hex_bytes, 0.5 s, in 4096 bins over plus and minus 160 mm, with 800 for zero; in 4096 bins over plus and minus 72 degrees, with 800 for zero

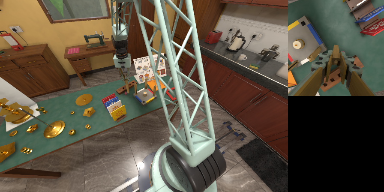R -165 573 697, -1 100 2, -100 -1 1, 17. Camera 1585, 0 75 66, 100 0 0

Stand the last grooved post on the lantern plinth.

A852D78517FA7FEBB3FF4
